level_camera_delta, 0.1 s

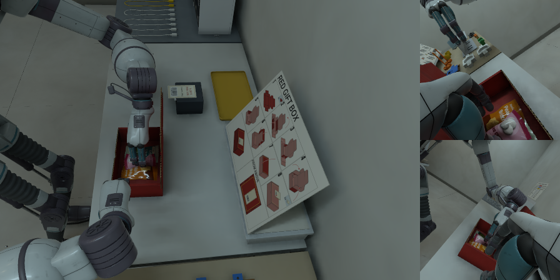R -176 759 374, -3 97 26, -8 -26 96, 32, tips 21 32 153, 30 84 154, 6 84 154. L -173 873 639, 0 100 0, -9 0 100, 50, tips 21 -23 153, 30 -93 155, 6 -93 155. Base. Camera 953, 6 77 63, 100 -8 0

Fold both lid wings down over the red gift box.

R500500500t500500500i500499500 L499454508500500500499t500500500i500500500m500500500 B500500500
